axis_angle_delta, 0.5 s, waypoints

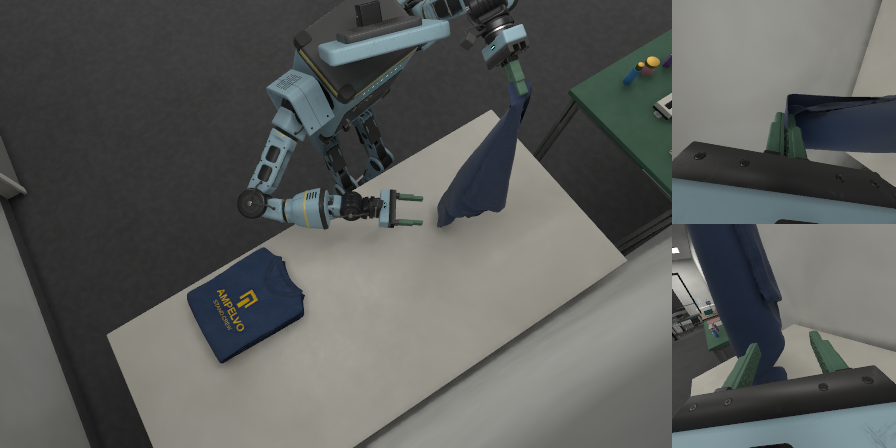R 515 -187 294, 72 70 -5, 70 -72 -1, 69. L 566 -7 770, 87 -32 -38, -35 13 -93, 3. Base. Camera 804 -687 1623, -30 20 -93, 66 75 -5

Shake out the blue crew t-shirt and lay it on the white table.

right position: 6.6 2.0 -2.3; rotation: 0.68 -0.73 -0.10 16.4; gripper: 6.0
left position: 0.0 0.0 0.0; rotation: -0.62 -0.78 -0.08 0.1; gripper: 0.0
